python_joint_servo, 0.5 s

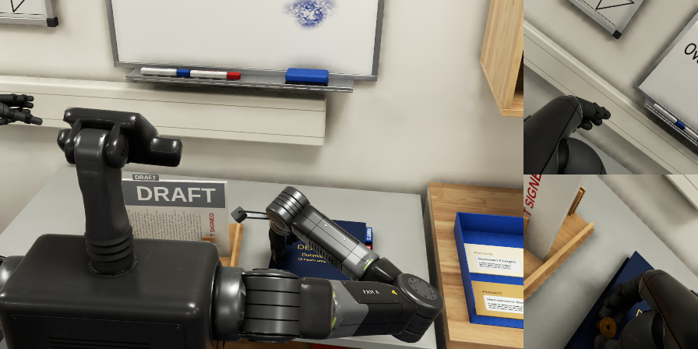R joints 49 50 -48 119 42 -83 48, 471 -209 930, -1 0 -100, 100 9 -1, 17, tips 16 31 124, 24 62 125, 6 64 125, -10 41 58, -21 39 53. L joints 45 46 11 107 65 -77 74, 527 341 1252, 50 -81 -30, -85 -52 -1, 96, tips 15 12 123, 21 -106 124, 4 -106 125, -13 -107 122, -28 -104 102. Torso joints 303. Base. Camera -687 -277 1823, 86 8 -50, 9 -100 -1
right.servo_j([0.854, 0.873, -0.834, 2.077, 0.739, -1.453, 0.835])
right.gripper.move(0.017)
right.move_thumb(0.016, 0.031, 0.124)
right.move_index(0.024, 0.062, 0.125)
right.move_middle(0.006, 0.064, 0.125)
right.move_ring(-0.010, 0.041, 0.058)
right.move_little(-0.021, 0.039, 0.053)
left.servo_j([0.792, 0.796, 0.191, 1.875, 1.142, -1.339, 1.300])
left.gripper.move(0.096)
left.move_thumb(0.015, 0.012, 0.123)
left.move_index(0.021, -0.106, 0.124)
left.move_middle(0.004, -0.106, 0.125)
left.move_ring(-0.013, -0.107, 0.122)
left.move_little(-0.028, -0.104, 0.102)
torso.move(0.303)
base.move(0.000, 0.000, 0.000)

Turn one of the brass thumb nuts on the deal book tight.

right.servo_j([0.852, 0.930, -0.819, 2.032, 0.913, -1.289, 0.536])
right.gripper.move(0.023)
right.move_thumb(0.015, 0.027, 0.124)
right.move_index(0.024, 0.065, 0.125)
right.move_middle(0.006, 0.067, 0.125)
right.move_ring(-0.010, 0.040, 0.059)
left.servo_j([0.791, 0.796, 0.191, 1.875, 1.142, -1.338, 1.299])
base.move(0.000, 0.000, -0.001)
